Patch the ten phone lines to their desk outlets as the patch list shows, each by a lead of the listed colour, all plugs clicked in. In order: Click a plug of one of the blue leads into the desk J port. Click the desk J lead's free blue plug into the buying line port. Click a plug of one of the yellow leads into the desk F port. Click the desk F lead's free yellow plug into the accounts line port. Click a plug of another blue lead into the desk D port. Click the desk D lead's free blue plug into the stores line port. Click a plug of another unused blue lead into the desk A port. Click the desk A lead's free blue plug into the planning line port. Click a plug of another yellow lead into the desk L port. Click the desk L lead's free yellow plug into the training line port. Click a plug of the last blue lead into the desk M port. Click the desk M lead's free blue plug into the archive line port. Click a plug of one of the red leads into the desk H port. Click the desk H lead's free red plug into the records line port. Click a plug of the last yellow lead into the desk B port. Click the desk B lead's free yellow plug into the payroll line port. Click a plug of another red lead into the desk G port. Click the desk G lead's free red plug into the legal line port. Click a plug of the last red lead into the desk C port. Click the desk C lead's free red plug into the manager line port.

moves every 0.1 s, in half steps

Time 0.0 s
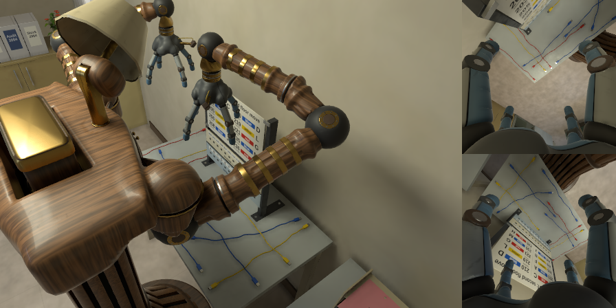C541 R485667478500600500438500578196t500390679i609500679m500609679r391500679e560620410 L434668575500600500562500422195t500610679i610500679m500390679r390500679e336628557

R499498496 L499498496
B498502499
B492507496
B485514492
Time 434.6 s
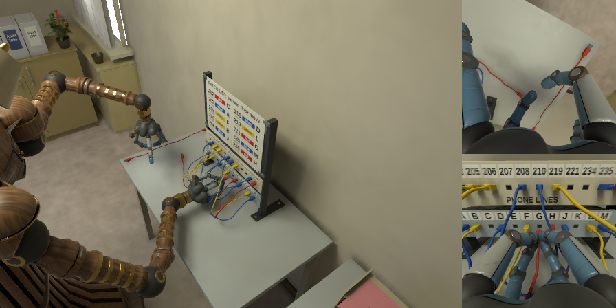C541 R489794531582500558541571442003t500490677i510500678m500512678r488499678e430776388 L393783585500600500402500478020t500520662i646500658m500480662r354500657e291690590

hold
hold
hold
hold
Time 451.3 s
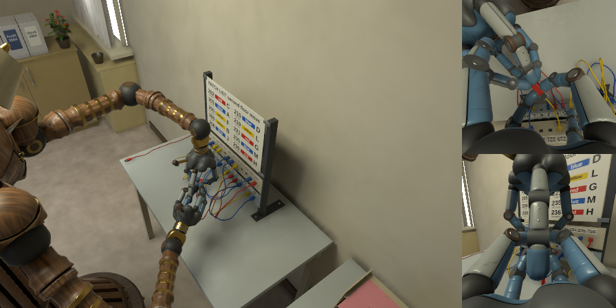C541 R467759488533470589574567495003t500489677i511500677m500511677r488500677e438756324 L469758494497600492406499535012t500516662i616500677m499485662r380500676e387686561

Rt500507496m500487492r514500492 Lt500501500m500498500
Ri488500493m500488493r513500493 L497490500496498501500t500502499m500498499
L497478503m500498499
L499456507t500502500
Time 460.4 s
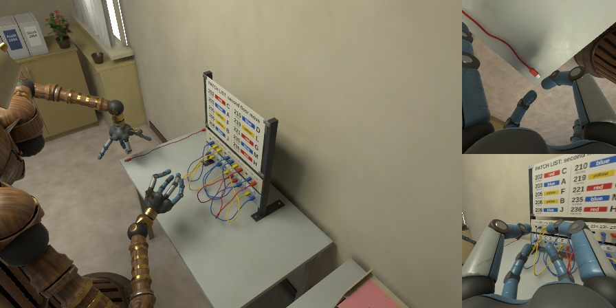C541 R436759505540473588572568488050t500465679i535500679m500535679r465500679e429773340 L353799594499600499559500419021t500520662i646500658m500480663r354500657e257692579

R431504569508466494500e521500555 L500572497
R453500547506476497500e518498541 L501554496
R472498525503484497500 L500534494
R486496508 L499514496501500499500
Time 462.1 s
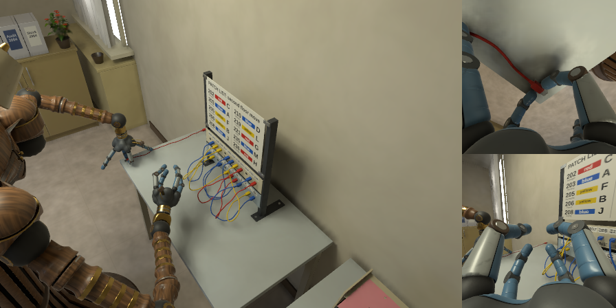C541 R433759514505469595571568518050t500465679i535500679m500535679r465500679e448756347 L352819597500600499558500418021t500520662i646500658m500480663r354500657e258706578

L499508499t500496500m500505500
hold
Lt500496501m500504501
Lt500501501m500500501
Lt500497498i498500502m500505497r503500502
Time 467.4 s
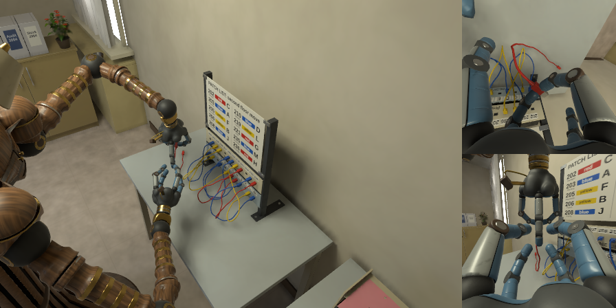C541 R432759514505469595571568518050t500465679i535500679m500535679r465500679e448756347 L435754555502595531400500506009t500515661i616500677m500486661r384500677e345665583

hold
R500494511t500504500i496500500m500495500r505500500 L497500489
R500490528t500505500i495500500m500494500r506500500 L497504477
R499486549500502497500t500505500i495500500m500494499r506500499e501510549 L499508467
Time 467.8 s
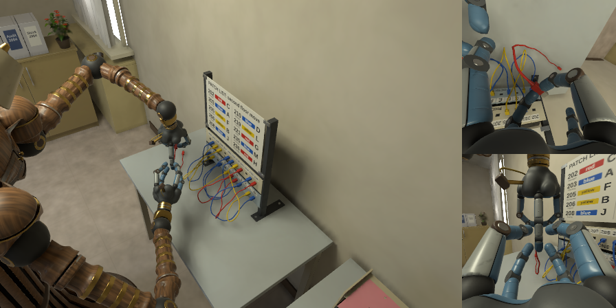C541 R433758517505469595571568519044t500469679i532500679m500532679r469500679e448757350 L434755553502595531400500505009t500515661i616500677m500486661r384500677e346665583

R499486564t500505500i495500500m500494499r506500499 L499510462
R500496565t500501500i499500500m500498500r502500500 L496508465
R501508555t500504498i493500497m500493497r507500497 L496506473
R499510544t500502500i498500500m500498500r501500500e501504549 L497502483
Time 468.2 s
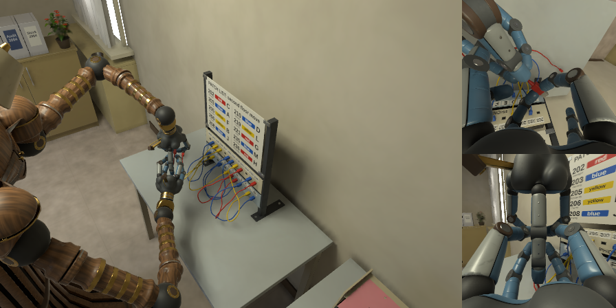C541 R433758532505469595572567518032t500474678i526500678m500525677r476500678e448759363 L434757546502595531400500505009t500515661i616500677m500486661r384500677e349666582

R499506535t500504499i495500498m500495498r505500498
R500500525t500508497i489500495m500489495r511500495
R500496517t500500501i500500501m500500501r500500501
Rt500501502i501500503m500501503r499500503
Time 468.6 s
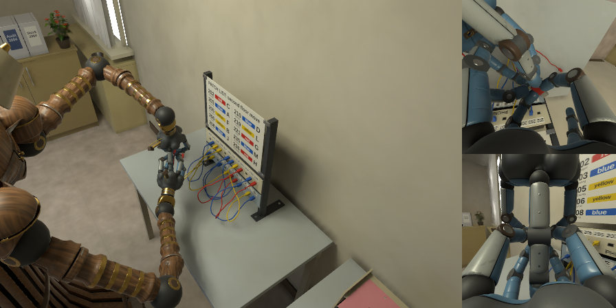C541 R434758538505469595572567518020t500479677i520500675m500518675r482500675e448760370 L434757545502595531400500505009t500515661i616500677m500486661r384500677e350666582

Rt500501502i502500503m500502503r498500503
Rt500504500i497500501m500497501r503500501
Rt500505500i495500500m500496500r505500500
Rt500505500i495500500m500495500r505500500
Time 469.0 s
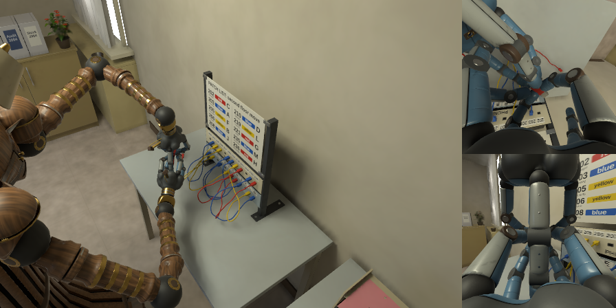C541 R434758538505469595572567518017t500482679i519500679m500519679r482500679e448760370 L434757545502595531400500506009t500515661i616500677m500486661r384500677e350666582

R499496499t500505500i495500500m500495500r505500500
Rt500500499i495500500m500495500r505500500
R500498497t500499500i495500500m500495500r501500500
Rt500502500i498500499m500498499r503500499
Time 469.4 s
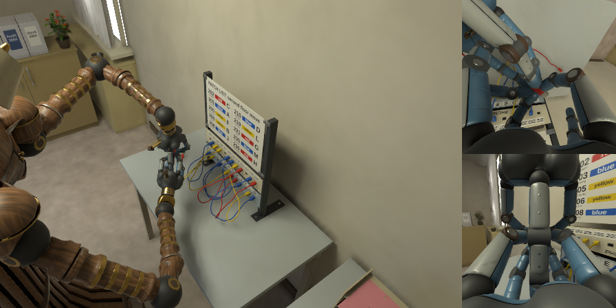C541 R434758538505469595572567518012t500483679i515499680m500515680r484500680e448760370 L434757545502595531400500505009t500515661i616500677m500486661r384500677e350666582

Rt500507497i492500495m500492495r509500495
hold
Rt500506497
Ri495501497m500494497r507500496
Rt500504499i493501497r508500496 L499500496497500500500
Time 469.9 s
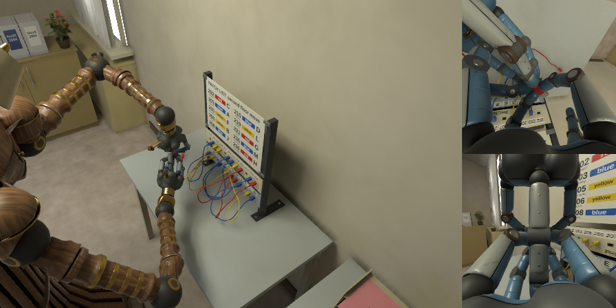C541 R434758538505469595572567518004t500488677i512499677m500511677r488500678e448760370 L434757545502595531400500505009t500515661i616500677m499486661r384500677e350666582

Rt500505498i492500496m500492496r509500495 L499500496486500500500e487510507
Rt500505497i491500495m500491495r510499494 L500498497473500501500
Rt500506496i490500494m500489494r512499493 L499498499462500501500
Rt500507496i489500493m500488493r513499493 L497500500456500501500t500494496i499500500m501510493
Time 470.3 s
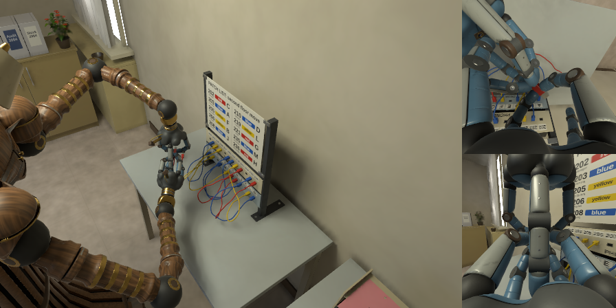C541 R434758537505469595572567518003t500489677i511500677m500511677r488501678e448760370 L434757545500599517400499506009t500515661i616500677m499486661r384500677e343671585

Rt500508496i487500493m500487493r514500492 L499498499460500500500t500498499i499500500m500504498
Rt500509495i486500492m500486492r515500491 L500498497469500500500t500501500i501500500m500499500
Ri485500491m500485491r516500490 L499498496480500500500t500501500i501500500
Rt500510494i484500490m500484490r518500490 L500494497492500500500t500502499m501498499
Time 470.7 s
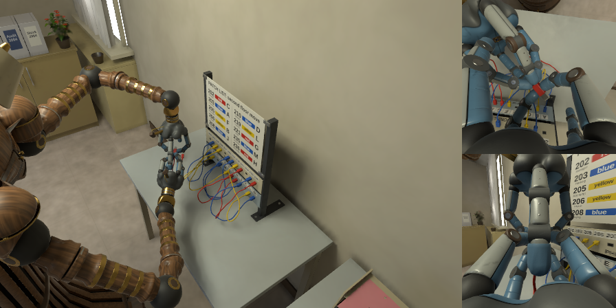C541 R434758538505469595572567518002t500489677i511500677m500511678r488500678e448760370 L434757544499599489400500506013t500516662i617500677m499484662r384500677e337681588

Rt500508495i487500492m500487492r514500492 L499482499t500502500m501498500e501490499
L499466501t500503500m500497500
L496438507t500502500i503500498r496500498
R499498499 L486424517t500501500i516500491m500498500r484500492
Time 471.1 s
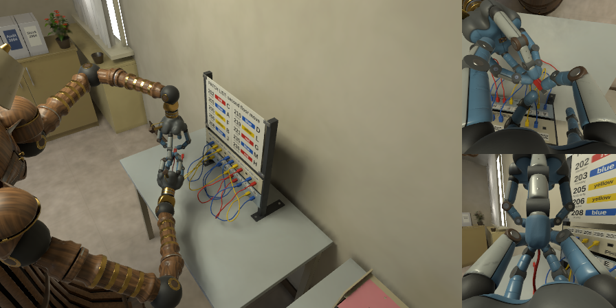C541 R434758538505469595572567518002t500489677i511499677m500511677r489500678e448760370 L434750545499599488400500506018t500520662i617500676m499482662r384500677e336677588

R504500501499508501500 L458468542503498500500t500500501i520500489m501499501r483500491e453482507
R511502508494516503500e469534503 L432528565506496500500i520500488m501499501r484500490e428506513
R517506514492524506500t500509495i486501492m500486492r515500491e463540514 L428554566506496500500i513500490r486500490e428524513
R525508520492532506500t500508495i487501492m500487492r514500491e460540525 L435554557506498500500t500501500r488500490e438528508
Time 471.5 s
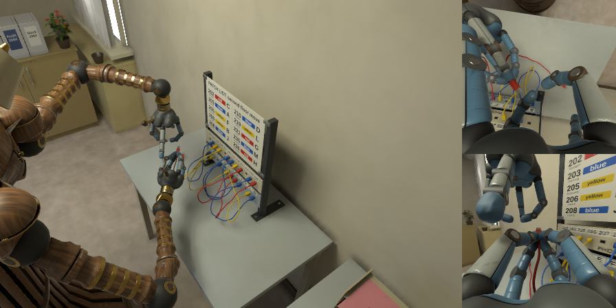C541 R437759540516473595572569508002t500489677i511500677m500511678r489500678e442766371 L422751558500600491400501504020t500520663i640500663m500480662r362500665e321677591

R534510523489540506500t500510494i484500490m500484490r517500489e462536544 L439556552506498500500i505500496r492500493e441528506
R544514530484552510500t500512493i482500488m500482488r519500487e463528571 L435560559506496500500e434528504
R548520537480560511500t500513492i481500487m500481487r521500486e442538595 L426564565507496501500i505500496r495500496e429530500
R542534537482556510500r520500487e417550595 L429560562i505500496e435528497
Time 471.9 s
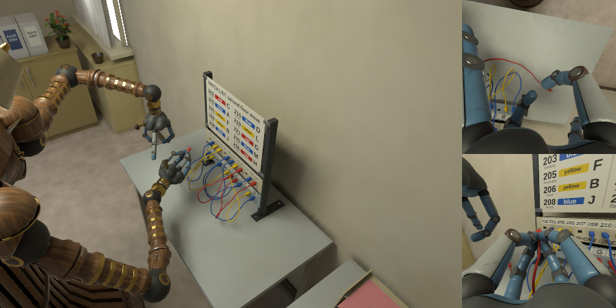C541 R448763547550484585565572475002t500489677i511500677m500511677r489500678e433774385 L408765572500600495400500502021t500521663i643500660m500480663r358500661e305683592

R540546531484548510500e425536592 L436556555506498500500i503500497e442526496
R540556525487542507500e449510591 L441552554506498500500e446526494
R538572524489536506500e465496586 L442552552506496500500i502500498e448526493
R537580523492528506500e472490576 L448546547506496500500e456522493
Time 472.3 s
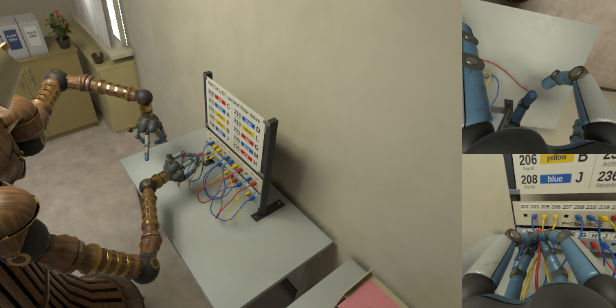C541 R458776553575496566549571450002t500489677i511500677m500511677r489500678e421778403 L395778585500600498400500500021t500521663i643500660m500480663r354500657e292688591

R534574523494522503500e479486566 L462532533
R531558520497516503500e486482557 L479516516503500500500
R528542517497508503500 L492504503
R527528516
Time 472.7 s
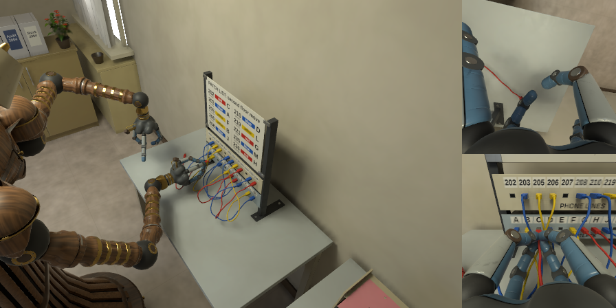C541 R465790558582499557541570442002t500489677i511500677m500511677r489500678e418775415 L389783590501600499400501499021t500521663i644500660m500480663r354500657e287690590

R524520516t500511494i483500490m500483490r518500489
R516514510t500508495i487500492m500487492r514500491
R507506504t500510495i485500491m500485491r516500490
Rt500511493i482500489m500483489r519500488
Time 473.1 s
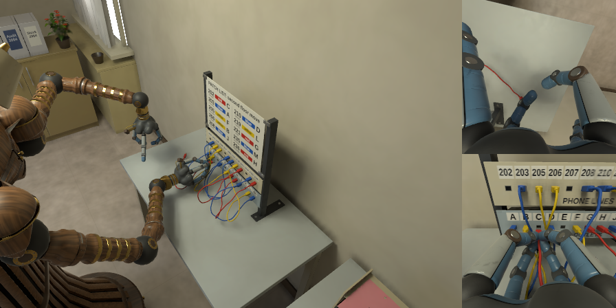C541 R469793561582499557541570442002t500489677i511500678m500511678r489500678e418773418 L389783590501600500400501499021t500521663i644500660m500480663r354500657e287690590

R500500497t500513492i480500487m500481487r521500486
hold
hold
hold
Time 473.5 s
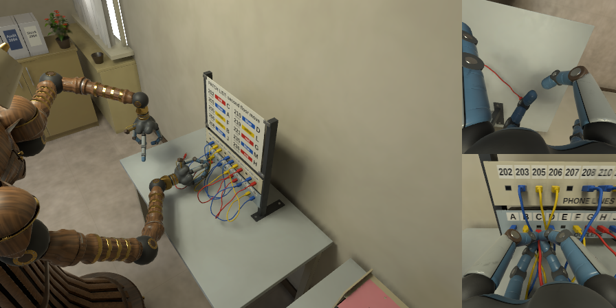C541 R469793561582500557541570442002t500489677i511500678m500511678r489500678e418773418 L389783590500600500400500499021t500521663i644500660m500480663r354500657e287690590

hold
hold
hold
hold
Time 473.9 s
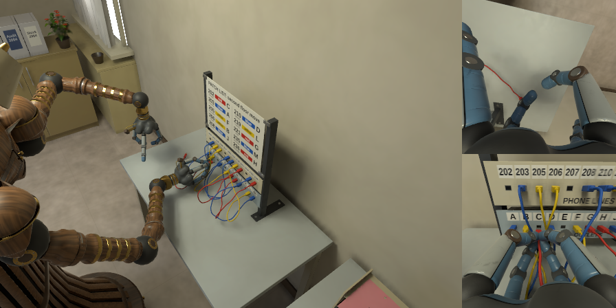C541 R469793561582500557541570442002t500489677i511500678m500511678r489500678e418773418 L389783590500600500400500499021t500521663i644500660m500480663r354500657e287690590

hold
hold
hold
hold
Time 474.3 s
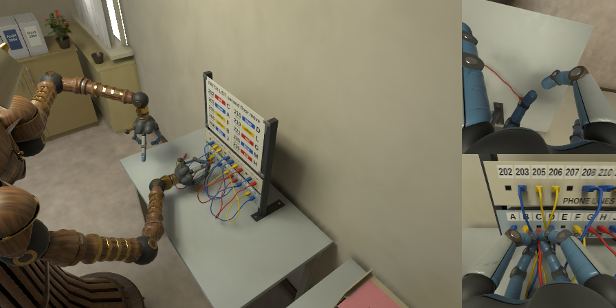C541 R469793561582500557541570442002t500489677i511500678m500511678r489500678e418773418 L389783590500600500400500499021t500521663i644500660m500480663r354500657e287690590

hold
hold
hold
hold
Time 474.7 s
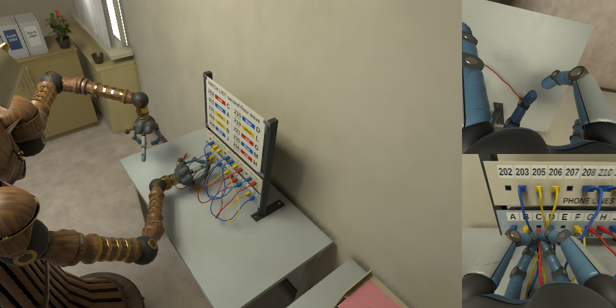C541 R469793561582500557541570442002t500489677i511500678m500511678r489500678e418773418 L389783590500600500400500499021t500521663i644500660m500480663r354500657e287690590

hold
hold
hold
hold
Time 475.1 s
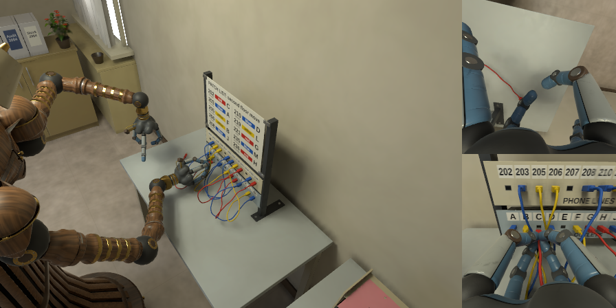C541 R469793561582500557541570442002t500489677i511500678m500511678r489500678e418773418 L389783590500600500400500499021t500521663i644500660m500480663r354500657e287690590

hold
R503500500500502500500
R507500504497502500500
R511500508494504500500
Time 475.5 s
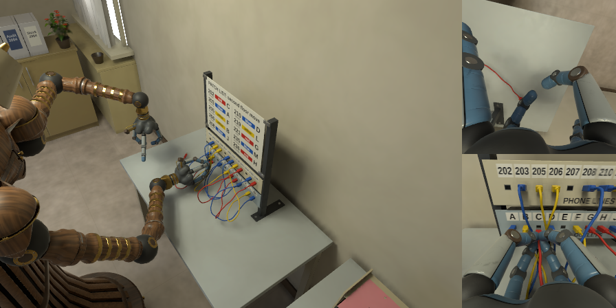C541 R470793561583500556541570441002t500489677i511500678m500511678r489500678e418773419 L389783590500600500400500499021t500521663i644500660m500480663r354500657e287690590

R514500508493504499500
R511502506
R510500504e504486516
R510498504
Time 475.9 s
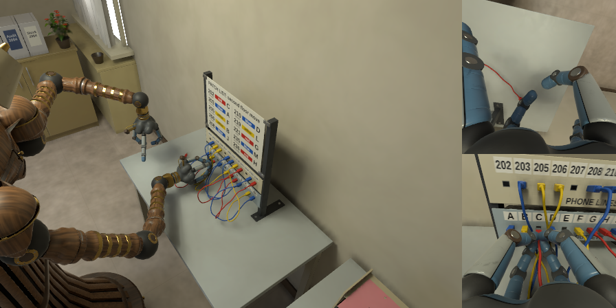C541 R472794563584501555540567438002t500489677i511500678m500511678r489500678e418771422 L389783590500600500400500499021t500521663i644500660m500480663r354500657e287690590

R510498504
R510498504
R511498506
R513498507
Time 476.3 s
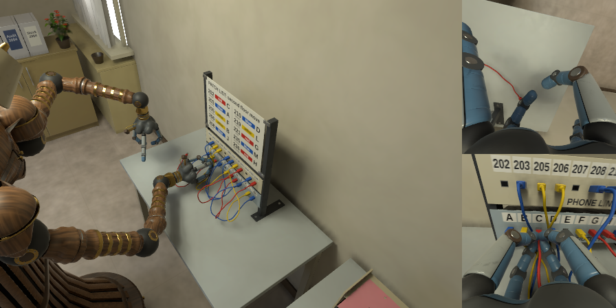C541 R474794564584501555540567438002t500489677i511500678m500511678r489500678e419769424 L389783590501600500400500499021t500521663i644500660m500480663r354500657e287690590

R517498508
R516498510
R517496508
R517498508
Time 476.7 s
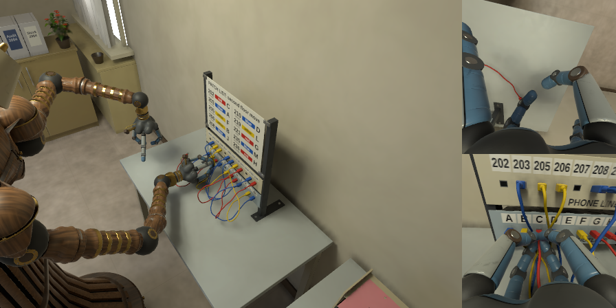C541 R475794565584501555540567437002t500489677i511500678m500511678r489500678e418768425 L389782590501600500400501499021t500521663i644500660m500480663r354500657e287690590

R516498507
R506498500
R501496496
hold
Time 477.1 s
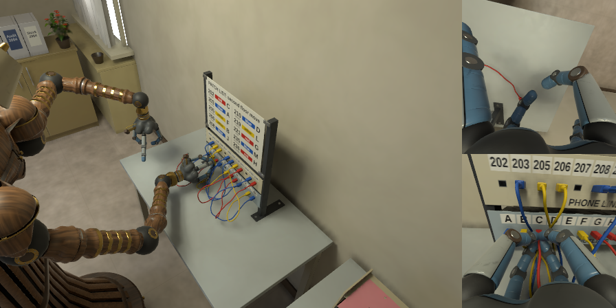C541 R476794566584501555540567438002t500489677i511500678m500511678r489500678e418768425 L389783590500600500400500499021t500521663i644500660m500480663r354500657e287690590

R500498497500500500500
hold
hold
R499498496
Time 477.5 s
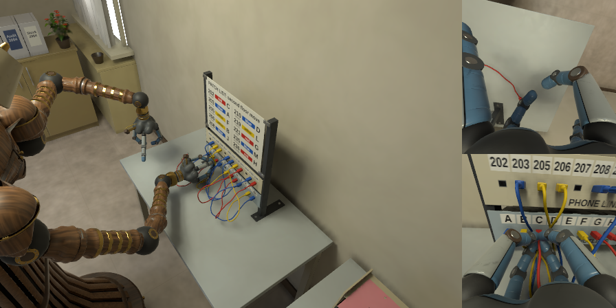C541 R476794566584502555540567437002t500489677i511500678m500511678r489500678e419769425 L389783590501600500400500499021t500521663i644500660m500480663r354500657e287690590

hold
R496498496t500511494i482500489m500482489r519500489
Rt500512493i482500488m500482488r519500488
Rt500506495i489500492m500489492r512500491
Rt500495499i502500498m500502498r498500497
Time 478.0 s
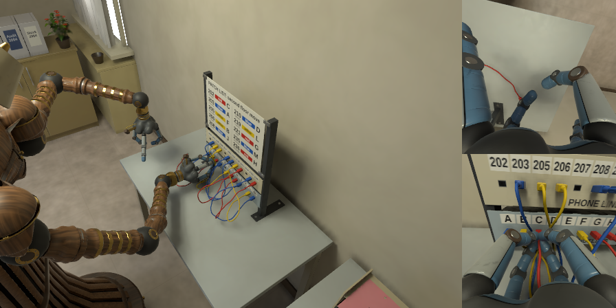C541 R476794566584502555540567437002t500489677i511500678m500511678r489500678e419769425 L389783590500600500400500499021t500521663i644500660m500480663r354500657e287690590

Rt500488501i511500501m500512501r489500500
R496498496500500500500t500488502i513501502m500514502r487500502
Ri513501503m500515503r486500504
Rt500495501i510500503m499512503r489500503
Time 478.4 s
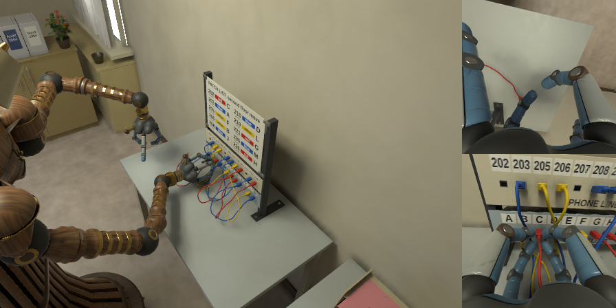C541 R475794565584502555540567437026t500476678i521501677m501521677r478500678e418769425 L389783590501600500400501499021t500521663i644500660m500480663r354500657e287690590

Rt500497501i509499503m499510503r491500502
Rm499508503
Rr495500502
Ri506499502r497501502
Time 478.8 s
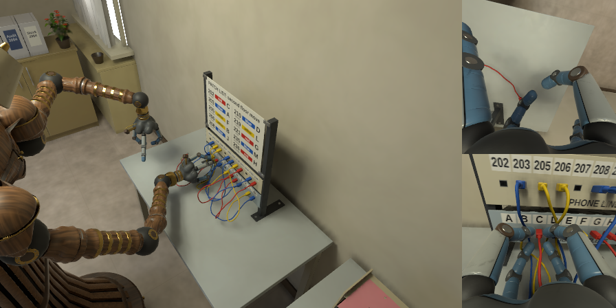C541 R476794565584502555540567437032t500474679i525501678m501525679r473500679e418769425 L389783590500600500400500499021t500521663i644500660m500480663r354500657e287690590

Rt500501500m498505502
Ri505498502m498504502r499501501
R499498496t500496500i509498502m498509502r494501501 L501498499
R490496490t500496500i510498502e503498500 L511492503501502501500
R480494480i510499502e503506489 L525484508501506501500
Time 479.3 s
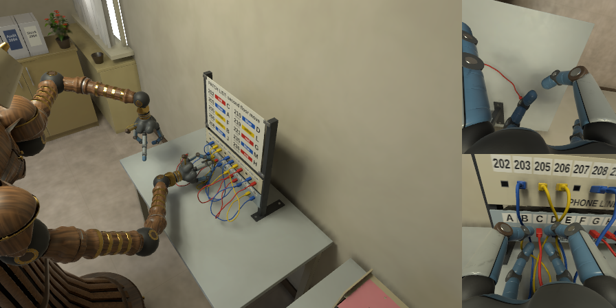C541 R474794564584502555540567437039t500472679i529500679m500530680r471501679e419769424 L391782591500600500400500500021t500521663i644500660m500480663r354500657e288690590

R463492469m499506501r495500501e496520476 L549470518500514500500
R448486459m499504500e492528466 L569458530500520500500
R442470456i503500501m500501499r499499500e492526463 L589450538501524499500
R445452456i501500501m500498499r503499499e494522466 L600444544501528499500
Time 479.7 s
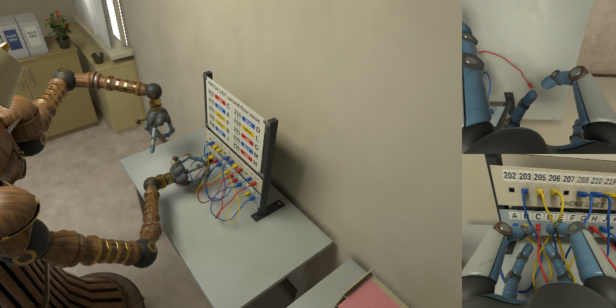C541 R464791557583502555539567437043t500471679i533500680m499534680r467500680e418775415 L405774597500600500401500514021t500521663i644500660m500480663r354500657e302687592

R445434459i500500501m501495499r504500499e496518470 L605446545501530501500
R446416460i496500499r504500499e497514477 L605456545503530500500
R445406459i495500499m501496500e497510483 L589500538503524500500
R443400458i495500499e499506487 L566550530503518500500
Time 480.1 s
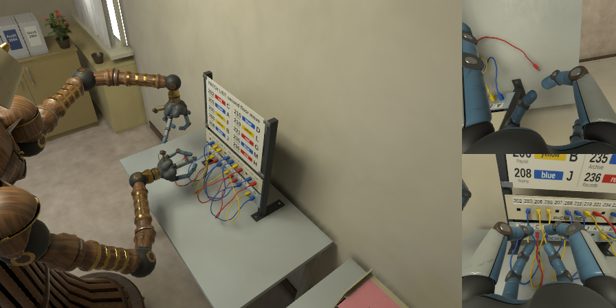C541 R451771548583503555539567437038t500471679i530500680m500529679r471500679e417779408 L430769608499600499407499537021t500521663i644500660m500480663r354500657e326685591

R441402452503498497500i497500499e500506486 L537586517503510497500
R441408449504494496500t500498500i501500499m500502499r498500500e499510476 L511596506
R456438448508490494500t500494500i506500500m500507500r494500500e484526453 L499580499
R472470449510484493500i506500500e477536429 L497558497
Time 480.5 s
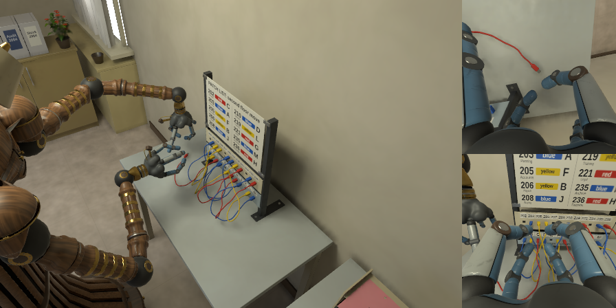C541 R440756537579499561545568442045t500467679i532500679m500532679r468500679e415783401 L433788610499600499408500539021t500521663i644500660m500480663r354500657e332696589

R479486450511480492500e484532417 L499548496
R480486452513478493500e507514419 L499546496
R482492453513478493500e535494419 L497546497
R486502455513476493500e557478421 L499540499
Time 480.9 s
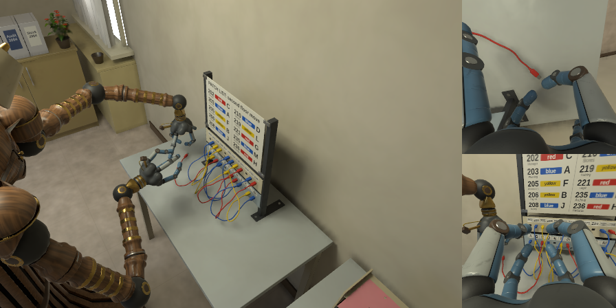C541 R435754529570491571555570455050t500466679i534500679m500535679r466500679e416787382 L433797609500600500408500539021t500521663i644500660m500480663r354500657e333702589

R489510458513476493500e568464424 L499538499
R490512456511476492500e569456428 L497538497
R489514455511474492500e558458425 L499536499
R487516445514468492500e548456409 L500534497
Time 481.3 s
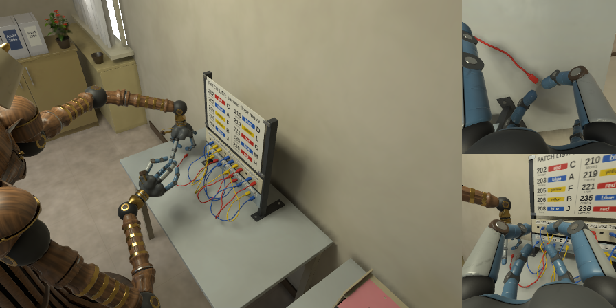C541 R431756519552479583567570476050t500465679i535500679m500535679r466500679e429779364 L433807610500600500408500539021t500521663i644500660m500480663r354500657e334707588

R484518436517464492500e544450402 L497528497
R487516445514470492500e535456425 L497514497
R492512466508478494500e525470458 L499504499
R494506486
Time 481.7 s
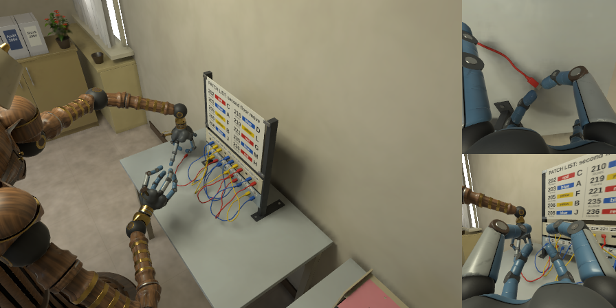C541 R428759509534469589573568495050t500465679i535500679m500535679r466500679e435770348 L433810610500600500408500539021t500521663i644500660m500480663r354500657e335709587

R497502494501496499500
hold
hold
L504508493500504500500
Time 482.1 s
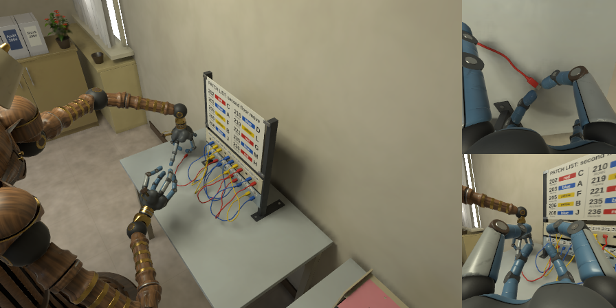C541 R428759509533469589574568496050t500465679i535500679m500535679r466500679e436770347 L433810610500600500408500539021t500521663i644500660m500480663r354500657e335709587

R500498497 L511518489500508500500
L514526489500508500500
L514526492501506501500
L507522493
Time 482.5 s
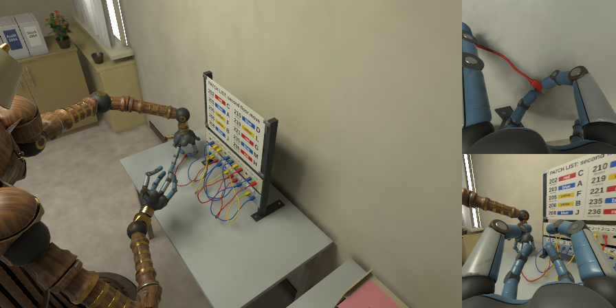C541 R428759509533469589574568496050t500465679i535500679m500535679r466500679e436770347 L436816608499600500410500544021t500521663i644500660m500480663r354500657e339713586

L501518496500502500500
L500514497
L499510499t500497500i502500498m500502500
L499506499t500495500m500505500
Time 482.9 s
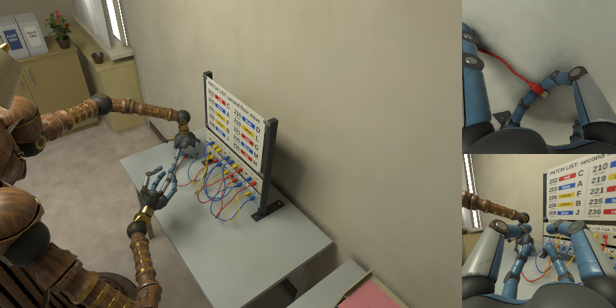C541 R428759509533469589574567496050t500465679i535500679m500535679r466500679e436770347 L436820608499600500411500545017t500519662i643500660m500482662r354500657e340716585

hold
Lt500500499m500501500
Lt500498497i500500499m500505496r503500503
Lt500494495i496500503m500510492r507500506
